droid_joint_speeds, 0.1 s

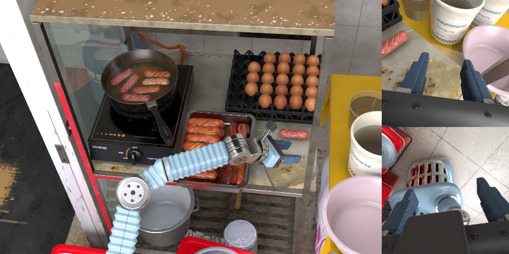R joints -64 15 -55 66 -8 109 7, 424 -202 276, 0 0 -100, 0 -100 0, 94. L joints 36 44 61 70 -67 35 -167, 776 277 115, 82 -19 -54, -21 -98 2, 50. Torso joints 239. Camera -12 -466 1518, 33 56 -76, 81 -58 -7

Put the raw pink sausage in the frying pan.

[0.00, 0.00, 0.00, 0.00, 0.00, 0.00, 0.00, 0.00, -0.14, 0.36, -0.10, -0.66, -0.28, 0.01, 0.14, 0.36, 0.000]
